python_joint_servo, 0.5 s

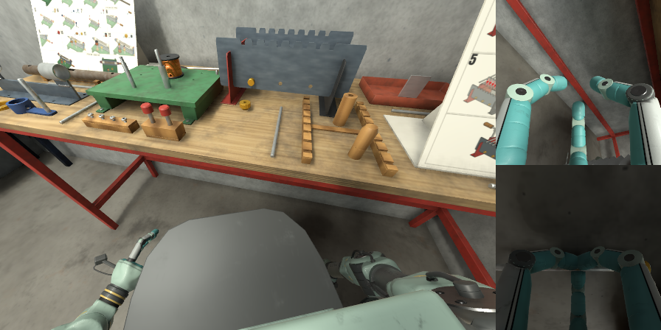R joints 21 28 -101 40 -124 20 93, 226 -341 16, 0 -1 -100, -53 85 0, 2, tips 0 -7 130, 5 2 130, -12 6 130. L joints -1 67 -63 118 72 51 121, 373 248 472, 89 -45 -9, 8 -4 100, 34, tips 0 25 146, 22 -12 146, -22 -13 147. Torso joints 13. Base. Camera 102 -13 1050, 69 -11 -72, -16 -99 0
right.servo_j([0.365, 0.491, -1.766, 0.692, -2.164, 0.352, 1.622])
right.gripper.move(0.002)
right.move_thumb(0.000, -0.007, 0.130)
right.move_index(0.005, 0.002, 0.130)
right.move_middle(-0.012, 0.006, 0.130)
left.servo_j([-0.024, 1.161, -1.105, 2.056, 1.257, 0.889, 2.120])
left.gripper.move(0.034)
left.move_thumb(0.000, 0.025, 0.146)
left.move_index(0.022, -0.012, 0.146)
left.move_middle(-0.022, -0.013, 0.147)
torso.move(0.013)
base.move(0.000, 0.000, 0.000)

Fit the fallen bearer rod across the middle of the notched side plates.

right.servo_j([0.380, 0.537, -1.773, 0.791, -2.288, 0.386, 1.743])
right.gripper.move(0.015)
right.move_thumb(0.000, 0.010, 0.115)
right.move_index(-0.019, -0.011, 0.104)
right.move_middle(0.014, -0.008, 0.105)
left.move_thumb(0.000, 0.024, 0.146)
left.move_middle(-0.022, -0.013, 0.146)
